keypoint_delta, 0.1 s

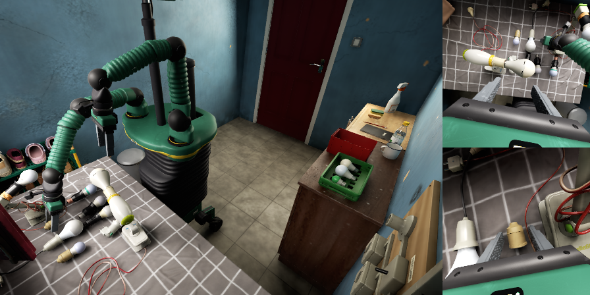R -747 910 641, -23 94 -26, -74 0 67, 60. L -429 514 710, -13 98 -12, -69 0 72, 74. Base. Camera 928, 2 57 82, 100 -4 0

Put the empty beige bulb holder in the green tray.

R500500500471499527530499473 L500500500 B500500500
